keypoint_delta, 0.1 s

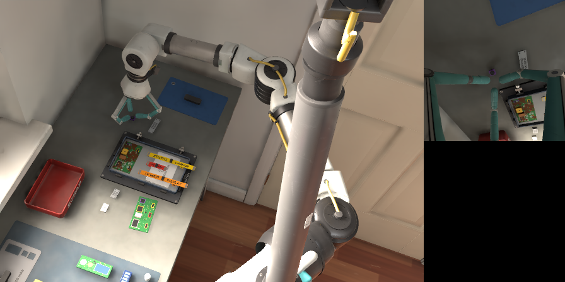R -107 1245 887, -10 99 -3, 36 1 -93, 21, tips 0 -16 167, 15 8 167, -15 9 168. Camera 2037, 10 83 55, 99 -11 0

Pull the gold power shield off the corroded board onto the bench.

R498496475488499497512503511t500500500i500500500m500500500
